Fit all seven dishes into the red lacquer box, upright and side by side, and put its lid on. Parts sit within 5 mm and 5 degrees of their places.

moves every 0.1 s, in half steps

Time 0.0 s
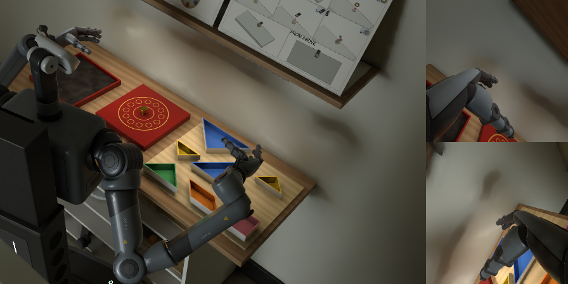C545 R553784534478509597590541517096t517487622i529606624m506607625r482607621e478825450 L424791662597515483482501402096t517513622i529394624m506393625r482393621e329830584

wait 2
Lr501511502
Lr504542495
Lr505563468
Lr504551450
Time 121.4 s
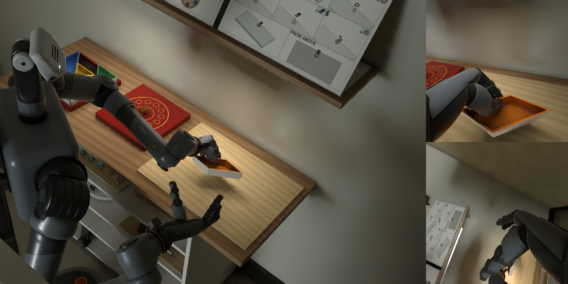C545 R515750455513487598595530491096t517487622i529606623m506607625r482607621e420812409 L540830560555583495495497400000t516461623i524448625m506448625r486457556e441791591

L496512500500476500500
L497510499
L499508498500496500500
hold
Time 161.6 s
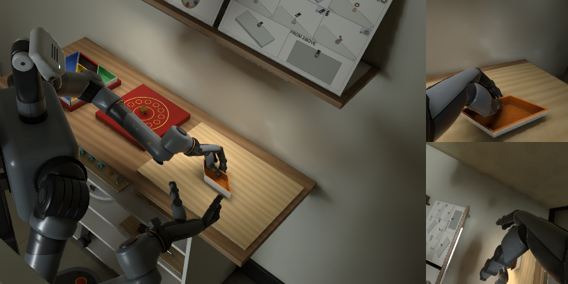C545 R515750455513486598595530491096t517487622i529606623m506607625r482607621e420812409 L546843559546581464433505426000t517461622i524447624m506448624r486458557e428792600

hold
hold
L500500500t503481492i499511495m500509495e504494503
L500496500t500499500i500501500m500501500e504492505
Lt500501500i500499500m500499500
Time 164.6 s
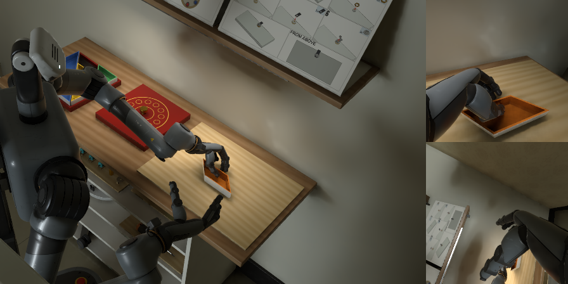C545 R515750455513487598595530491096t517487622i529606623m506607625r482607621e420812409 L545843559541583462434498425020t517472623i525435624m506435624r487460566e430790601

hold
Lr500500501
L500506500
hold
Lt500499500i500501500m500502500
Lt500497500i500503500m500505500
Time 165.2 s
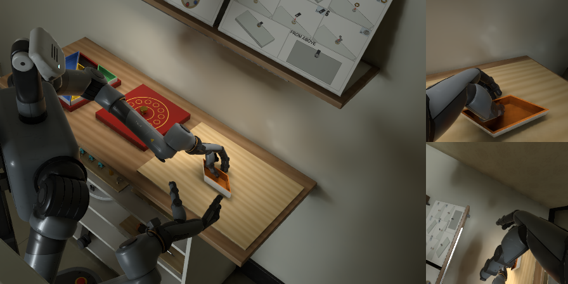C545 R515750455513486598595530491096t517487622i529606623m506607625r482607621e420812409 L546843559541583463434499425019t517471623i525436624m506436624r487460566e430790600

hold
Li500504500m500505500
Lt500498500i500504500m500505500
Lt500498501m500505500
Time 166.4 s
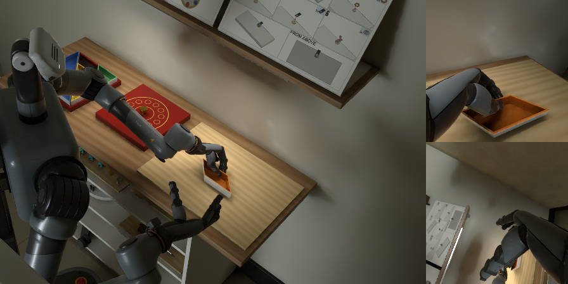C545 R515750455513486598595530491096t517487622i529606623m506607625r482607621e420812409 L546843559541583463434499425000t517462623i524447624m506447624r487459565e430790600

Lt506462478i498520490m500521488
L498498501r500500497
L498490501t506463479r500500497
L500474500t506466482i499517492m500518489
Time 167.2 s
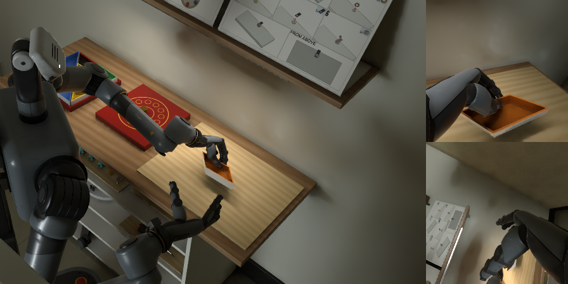C545 R515750455513486598595530491096t517487622i529606623m506607625r482607621e420811409 L545833559543583465439499421000t516461623i524447624m506448625r487459558e431786602

L492468502500472500500t506463479i498519490m500520487
L488480499500462500500r500499499
L488490499498452501500m500519488e526518470
L486498498498448501500r500499499e531520463
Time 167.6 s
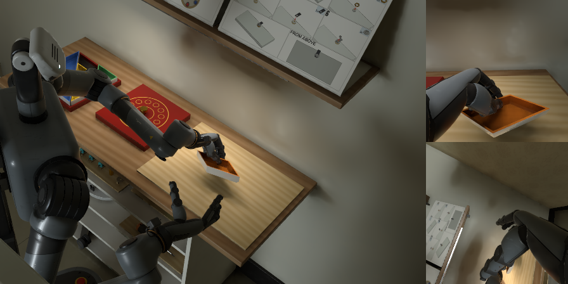C545 R515750455513487598595530491096t517487622i529606623m506607625r482607621e420812409 L543829560552583479466498406000t516461623i524447624m506448624r486458557e434789598

L486500498501448502500e532522456
L488506499501452502500e529520453
L490508498500458500500e526518457
L491512500500468500500
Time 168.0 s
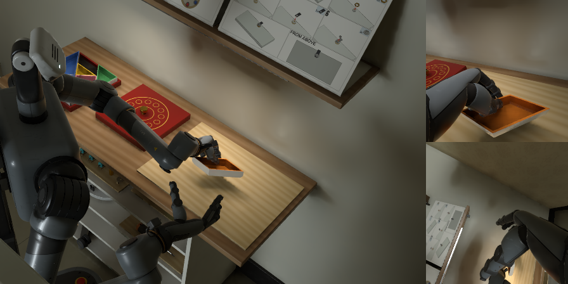C545 R515750455513487598595530491096t517487622i529606623m506607625r482607621e420812409 L540830560555583497499497400000t516461623i524447624m506448624r486457556e440793589

L495512498500478500500
L497510499500488500500
L498508501
L498504501500498500500
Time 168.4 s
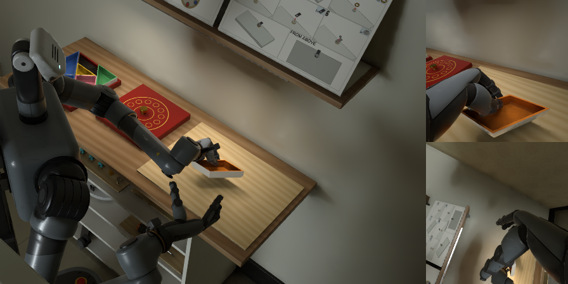C545 R515750455513487598595530491096t517487622i529606623m506607625r482607621e420812409 L540832561555583501506497400000t516461623i524447624m506448624r486457556e441795586

hold
hold
hold
L500504500
L500510500502502499500
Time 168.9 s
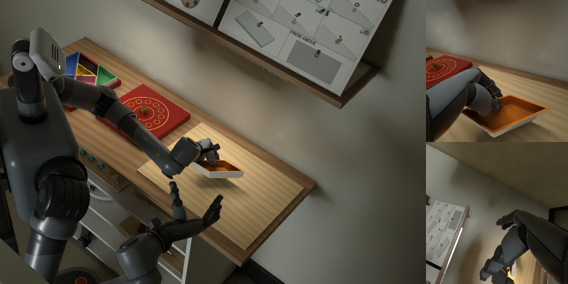C545 R515750455513486598595530491096t517487622i529606623m506607625r482607621e420812409 L540833561555583502507498400000t516461623i524447624m506448624r486457556e441796585

L500522500506502499500
L501530502508500498500
L502534499507500497500
L502534499505502497500
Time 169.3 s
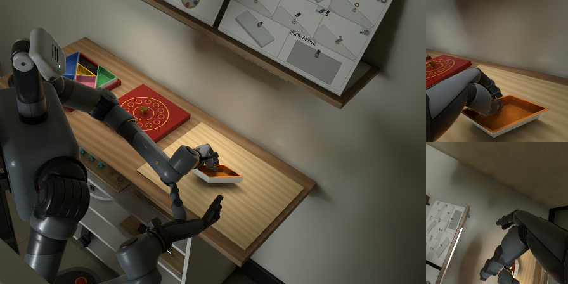C545 R515750455513486598595530491096t517487622i529606623m506607625r482607621e420812409 L540840561556582506506503400000t516461623i524447624m506448624r486457556e441797584

L500528500504502498500e501500497
L500520500
L501512502
L499508498500500500500
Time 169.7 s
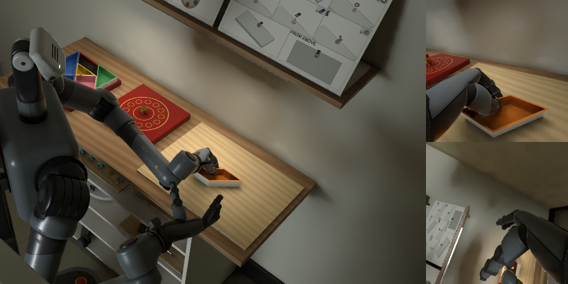C545 R515750455513487598595530491096t517487622i529606623m506607625r482607621e420812409 L541844561557582507505504400000t516461623i524447624m506448624r486457556e441797583

hold
Lt507464479
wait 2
L500500500t503480492i499510496m500510495
L500496500t499500500i500501500m500501500
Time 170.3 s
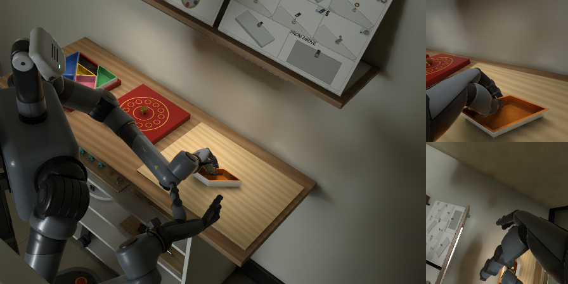C545 R515750455513486598595530491096t517487622i529606623m506607625r482607621e420812409 L540844561557582507505505400000t517461623i524446624m506447625r486457556e441797583

Lt500501500i500499500m500499500
Lt500501500i500499500m500499500
L498498501t500501499i500498499m500498499
Lt500501499i500497499m500497499
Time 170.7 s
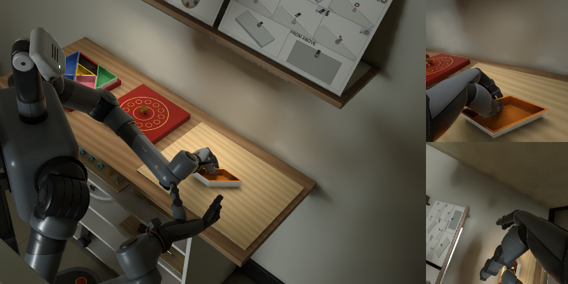C545 R515750455513486598595530491096t517487622i529606623m506607625r482607621e420812409 L540843561557582507505504400003t516464623i524445624m506445624r486457556e441797583

L500498500t500508500i501491500m500489500r500501504
L500496500t501509501r500501505
L500482500t501506501r500501505
L500470500498500501500m500498500r500501506
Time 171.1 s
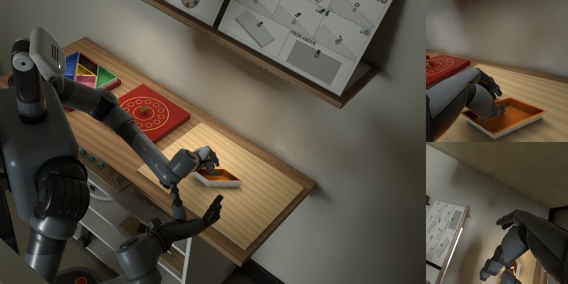C545 R515750455513486598595530491096t517487622i529606623m506607625r482607621e420812409 L540841561557582507505504400020t517472623i525436624m506435625r487459561e441797583

L498466501496500502500i500499501r500501505
L498468501495498503500t500499500r500501504
L498476501492498502500
L497486499492498502500
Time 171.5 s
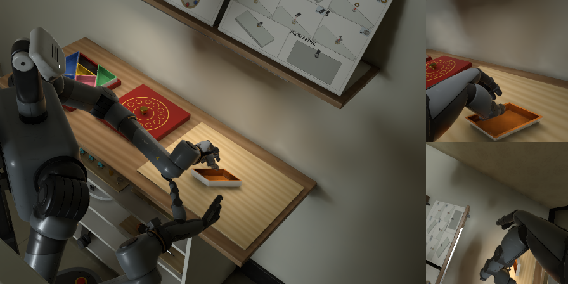C545 R515750455513486598595530491096t517487622i529606623m506607625r482607621e420812409 L540835561556583503506499400020t517471623i525435625m506435625r487460566e441796585

hold
L500502500498500501500
L500504500498500501500
hold
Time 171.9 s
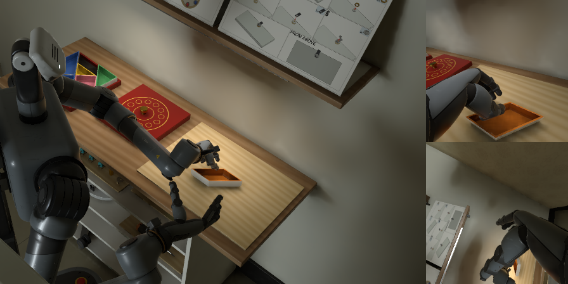C545 R515750455513486598595530491096t517487622i529606623m506607625r482607621e420812409 L540835561555583502507498400020t517471623i525435625m506435625r487460566e441796585

hold
L500504500
L500510500
L502520499e502500499
L502528499e501500497
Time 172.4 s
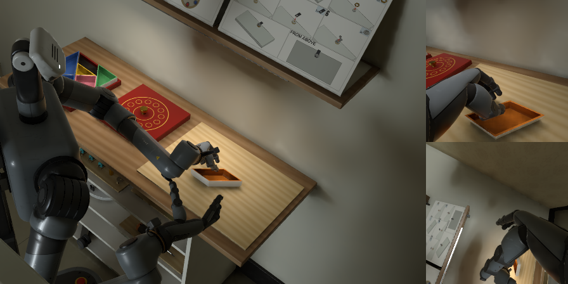C545 R515750455513486598595530491096t517487622i529606623m506607625r482607621e420812409 L540837560555583502507497400020t517471623i525435625m506435625r487460566e441797584

L501530502
L500530500
L500522500
L501514497502502499500
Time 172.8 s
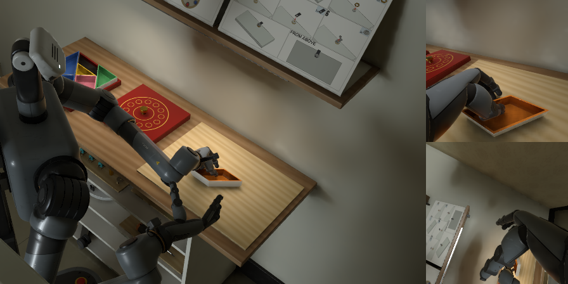C545 R515750455513487598595530491096t517487622i529606623m506607625r482607621e420812409 L540843561555583502507498400020t517471623i525435625m506435625r487460566e441798583

hold
L500506500r500500501
L500506500r500500502
hold
Lt500498500i500504500m500503500r500500502
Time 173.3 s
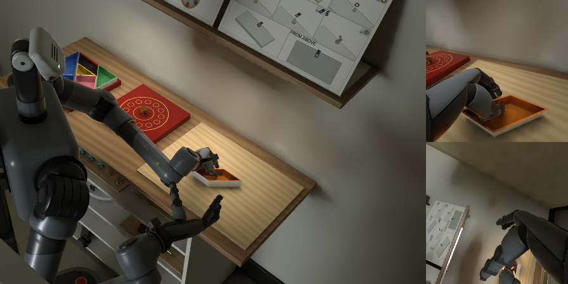C545 R515750455513486598595530491096t517487622i529606623m506607625r482607621e420812409 L540843561555583502506499400019t517471623i525435625m506435625r487460566e441798583

Lt500495500i499506500m500505500r500500501
Li499507499m500505500
Lt500496500i499507499m500505500
Lt500496500i499506500m500505500
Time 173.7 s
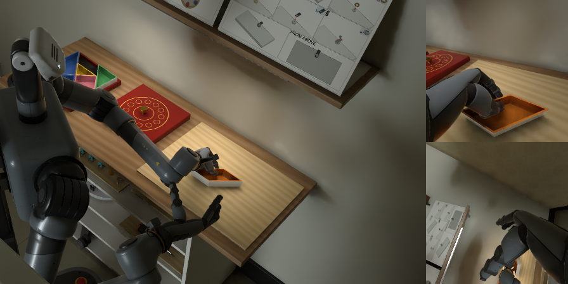C545 R515750455513486598595530491096t517487622i529606623m506607625r482607621e420812409 L540843561555583502506499400007t517466624i524444624m506441625r487460566e441798583

Lt500496500m500505500
Lt500496500i500501500m500505500
Lt500496500i500500499m500505500
Lt500499500i500501499m500501499
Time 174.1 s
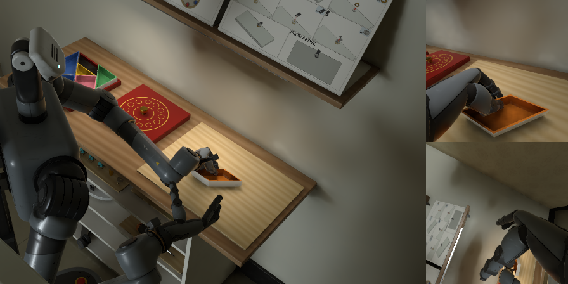C545 R515750455513486598595530491096t517487622i529606623m506607625r482607621e420812409 L540843561555583502506499400001t517463624i524445625m506446626r487460565e441798583

L499500498t501486495i499510497m500507496r500499500
L499492498t504471486i499518493m500514491r500499498
L500476500t506462478i498523489m500520488r500500497
L501462502t505468483i499518491m500516490r500500497
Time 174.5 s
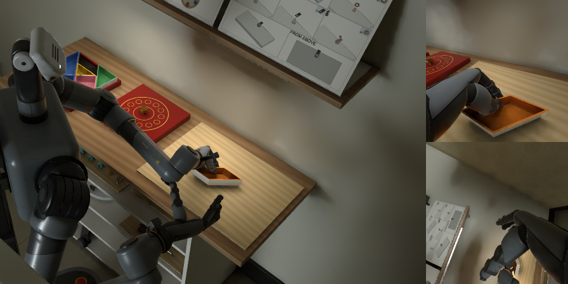C545 R515750455513487598595530491096t517487622i529606623m506607625r482607621e420812409 L540840561555583502506498400000t517460623i524447625m506447624r487459563e441797583

L500454500500504500500t504474487i499516493m500513493r500500497
L502452499500510500500t505472486m500514492r500500497e502480523
L505456502500520500500t505468483i499518491m500515491
L507468501500530500500t506465480i498520490m500517490r500499497
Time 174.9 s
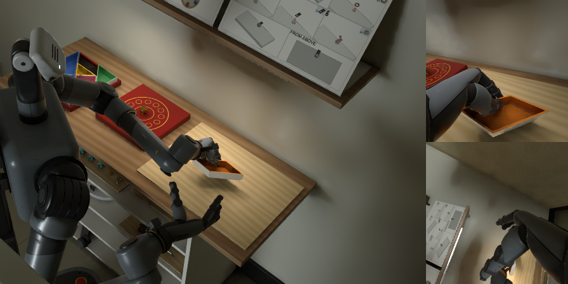C545 R515750455513486598595530491096t517487622i529606623m506607625r482607621e420812409 L541831560555584496495499400000t516461623i524447625m506447624r487459560e441794588

L508478503500540500500t507463479i498521489m500518489
L508488503498546501500r500499498
L510496502497550499500r500499498e468476549
L513500500499552498500e472472544
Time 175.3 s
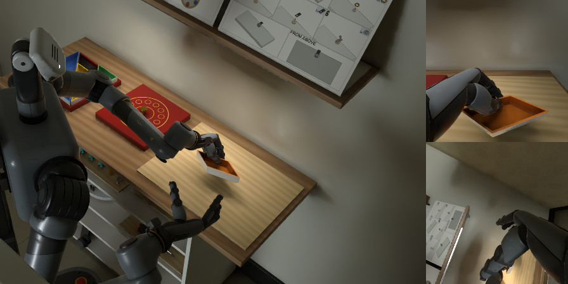C545 R515750455513486598595530491096t517487622i529606623m506607625r482607621e420812409 L543829560551583477461498408000t516461623i524447624m506447624r487458557e435790597

L513504500500548500500
L509506500498542501500
L507508501498532501500
L504510500499522498500
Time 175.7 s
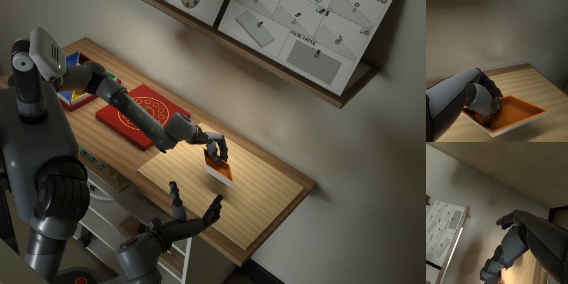C545 R515750455513487598595530491096t517487622i529606623m506607625r482607621e420812409 L545830559542583464437498422000t516461623i524447624m506447624r486457556e431785603

L503510501499512498500
L501508502498506501500
L500504500
L500500500500500500500
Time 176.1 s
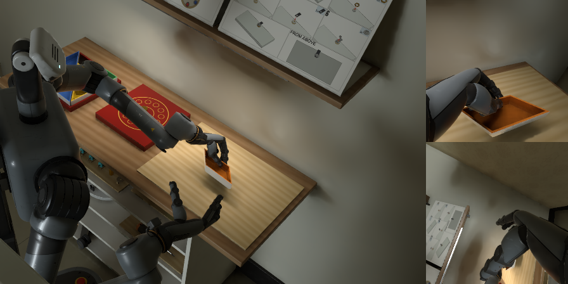C545 R515750455513487598595530491096t517487622i529606623m506607625r482607621e420812409 L545832559540583462434498425000t516461623i524447624m506447624r486457556e430785604

hold
hold
L499504498
L499512498499500498500
L500522500499498494500
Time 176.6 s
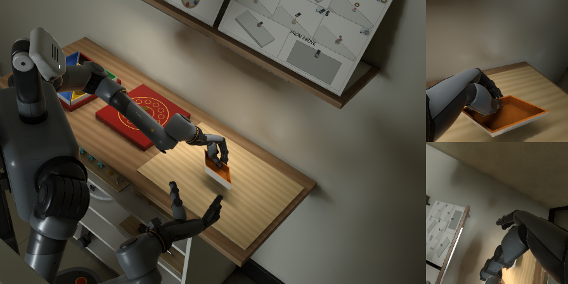C545 R515750455513486598595530491096t517487622i529606623m506607625r482607621e420812409 L545833559541583462434498425000t516461623i524447624m506447624r486457556e430786603

L500530500499498494500e494518492
L500536500499498494500e493518490
L502534499499498494500e492520488
L500530500e495518489
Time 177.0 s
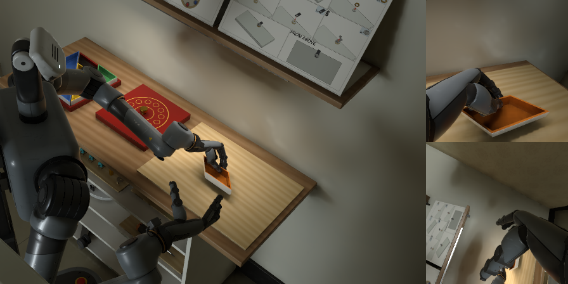C545 R515750455513487598595530491096t517487622i529606623m506607625r482607621e420812409 L546840559546581462435501424000t516461623i524447624m506447624r486457556e428790601

L500522500499500498500e497512493
L500514500499500498500e498508496
L498508501e499504498
hold
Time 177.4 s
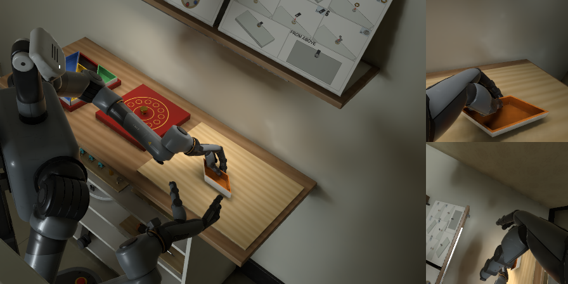C545 R515750455513486598595530491096t517487622i529606623m506607625r482607621e420812409 L546843559547580462435502424000t516460623i524447625m506447624r486457556e428792600

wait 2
L500500500t504480491i499511495m500509495
L500496500t499500500i500501500m500501500
L500494500t500501500i500499500m500499500
Lt500501500i500499500m500499500
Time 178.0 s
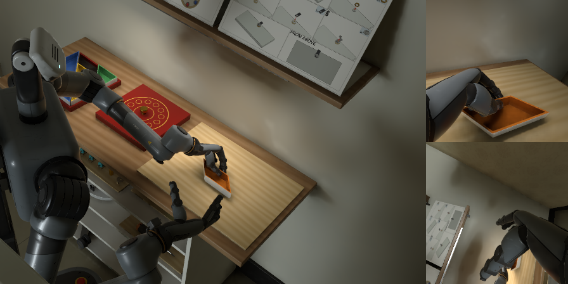C545 R515750455513486598595530491096t517487622i529606623m506607625r482607621e420812409 L546843559546580462435501424001t516463623i524446625m506446624r486457556e428792600

Lt500501499i500498499m500498499
Lt500501500i500497500m500497500
Lt500508500i501490500m500491500r500501504
L498496501r500501505
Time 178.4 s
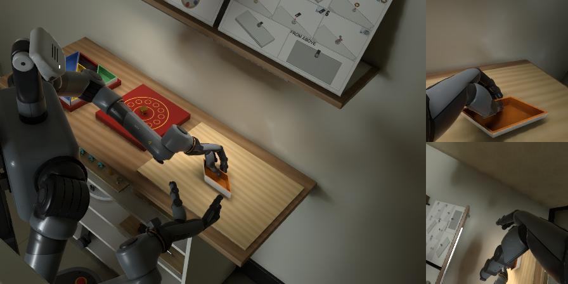C545 R515750455513486598595530491096t517487622i529606623m506607625r482607621e420812409 L546843559547580462435501424008t516466623i525442625m506441624r487458557e428792600

L498484501m500494500r500501505
L500472500501500502500r500501505
L500466500500502504500t501500500r500501505
L498468501501502506500r500501504
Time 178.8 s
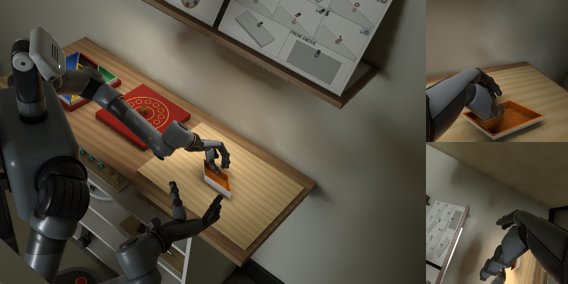C545 R515750455513486598595530491096t517487622i529606623m506607625r482607621e420812409 L546838559545581462435500424020t516472623i525435625m506436624r487459564e428790602

L500476500501502506500
L498486501501502506500
hold
L500500500502500504500
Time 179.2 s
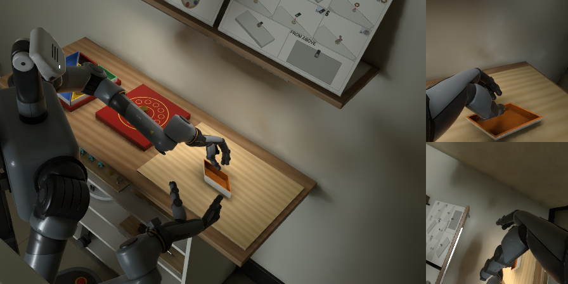C545 R515750455513486598595530491096t517487622i529606623m506607625r482607621e420812409 L545834559542582462434498425019t517471623i525435625m506436624r487460566e429787603

hold
hold
hold
hold
L500506500
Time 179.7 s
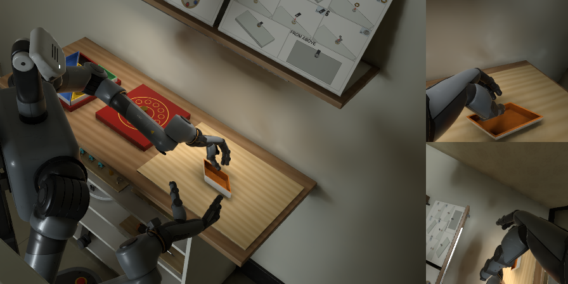C545 R515750455513486598595530491096t517487622i529606623m506607625r482607621e420812409 L545834559541583462434498425019t517471623i525435625m506436624r487460566e430787603

L500512500e502498499
L500520500
L502526499
L501532497500502500500
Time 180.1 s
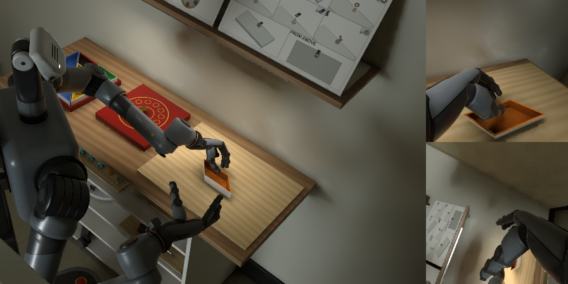C545 R515750455513487598595530491096t517487622i529606623m506607625r482607621e420812409 L545839559540583462434498425019t517471623i525435625m506436624r487460566e430788602

L502530499
L500524500
L500514500
hold
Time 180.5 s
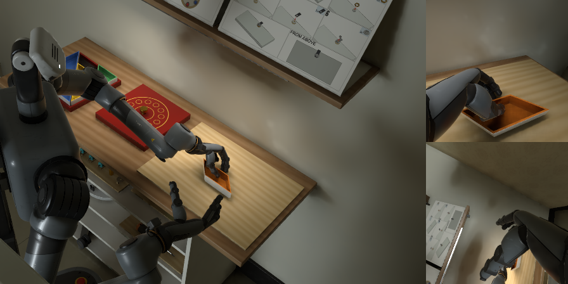C545 R515750455513486598595530491096t517487622i529606623m506607625r482607621e420812409 L546843559540583462434498425019t517471623i525435625m506436624r487460566e430790600

L498506501r500500501
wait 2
Lt500496500i500505500m500504500
hold
Lt500496500i500505500m500504500
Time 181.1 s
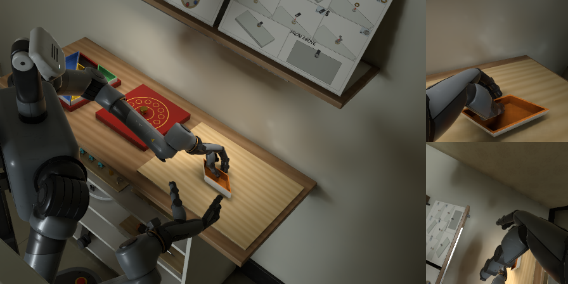C545 R515750455513486598595530491096t517487622i529606623m506607625r482607621e420812409 L546843559540583462433498425013t517469623i525439625m506438624r487460566e430790600

Lt500497500i500505500m500504500
Lt500497500i500505500m500504500
Lt500497500i499506500m500504500
Lt500497500i499506499m500504500
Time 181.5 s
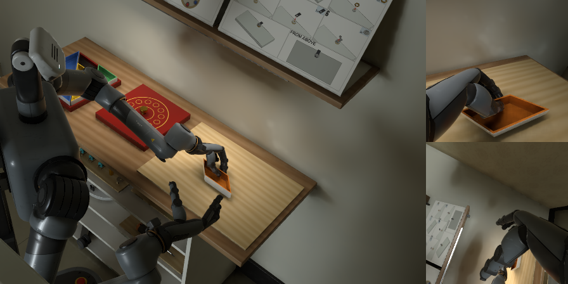C545 R515750455513486598595530491096t517487622i529606623m506607625r482607621e420812409 L546843559540583462433498425005t517465623i524444625m506443624r487460566e430790600

Lt500497500i500503499m500504500
Lt500496500i500500499m500504500
Lt500494498i500505499m500502499
Lt502479491i499513495m500509494r500499499
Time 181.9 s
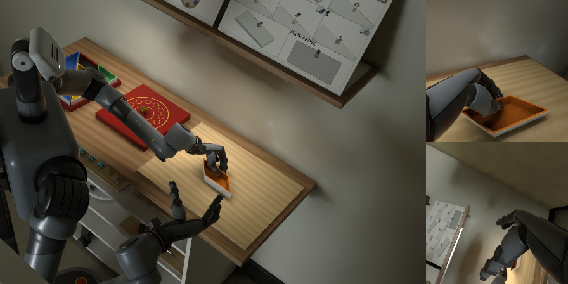C545 R515750455513486598595530491096t517487622i529606623m506607625r482607621e420812409 L546843559540583462434498425001t517463624i524446625m506446625r487460566e430790600

Lt505466482i498520491m500516490r500500497
L498502501t506463479i498522489m500517489r500500497
L498494501m500517490r500500497
L498482501t506466482i498521490m500516491r500500497
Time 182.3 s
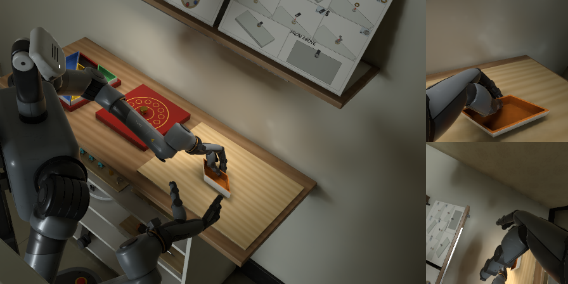C545 R515750455513486598595530491096t517487622i529606623m506607625r482607621e420812409 L546843559540583462434498425000t516461623i524447625m506447623r487460562e430790600

L501468502t505473487i499517492m500513493r500500497
L500458500500496500500t504474488i499516493m500512494r500500497e506480513
L497450499500492500500t505472486i499517492m500513493r500499497e507480510
L496452500500484500500t505468484i498519491m500515492e506488504
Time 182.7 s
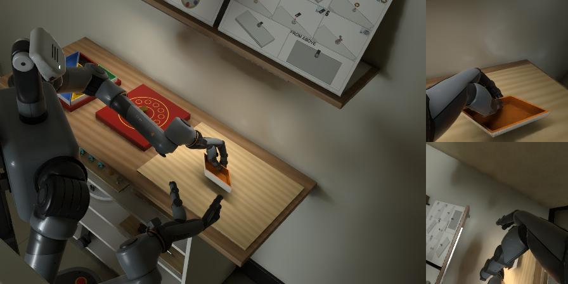C545 R515750455513486598595530491096t517487622i529606623m506607625r482607621e420812409 L545835559541583464436498423000t517461623i524447625m506447624r487459558e431787602

L494462501500476500500t506465481i498521490m500517490
L490474498500466500500t507464479i498522488m500517489r500499499
L488484499500456500500
L486494498500450500500r500499499e526522466
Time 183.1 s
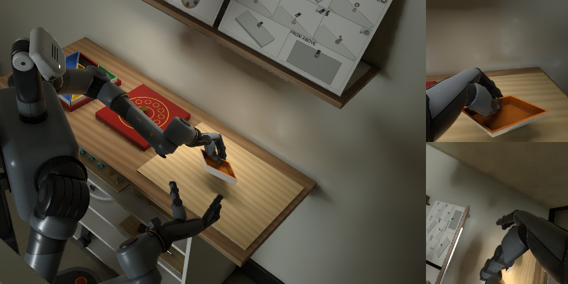C545 R515750455513486598595530491096t517487622i529606623m506607625r482607621e420812409 L544829560549583475457498410000t517461623i524448625m506447624r487458557e433789599

L486500498500448500500e529520459
L487504500500450500500e529520455
L488506499500454500500e528520456
L490510498500462500500
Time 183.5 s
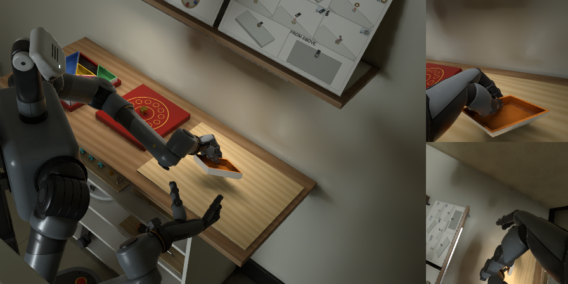C545 R515750455513487598595530491096t517487622i529606623m506607625r482607621e420812409 L541829561555583493492498400000t517461622i524447625m506447624r486457556e439793591

L495512498500472500500
L496512500500482500500
L497510499
L498506501
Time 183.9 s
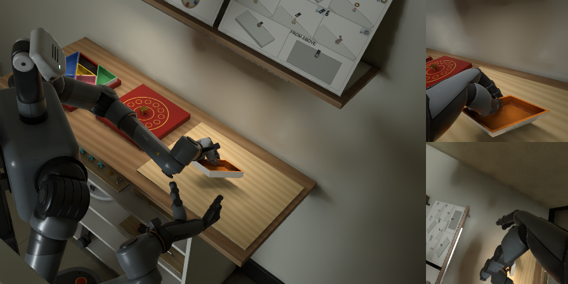C545 R515750455513487598595530491096t517487622i529606623m506607625r482607621e420812409 L540832561555583502506498400000t517461622i524447625m506447624r486457556e441795586

hold
hold
hold
L500504500500498500500
L500512500502498499500
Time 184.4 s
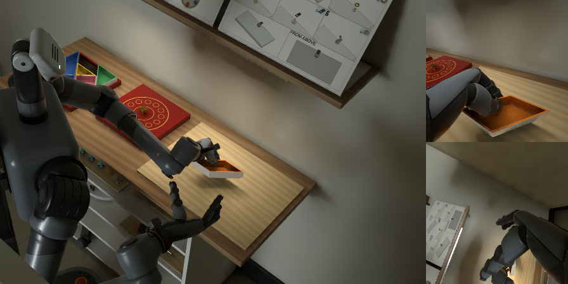C545 R515750455513486598595530491096t517487622i529606623m506607625r482607621e420812409 L540833561555583502507498400000t517461622i524447625m506447624r486457556e441796585

L500522500504498498500
L500530500505498497500
L500534500506498495500
L500534500506498495500e500504491
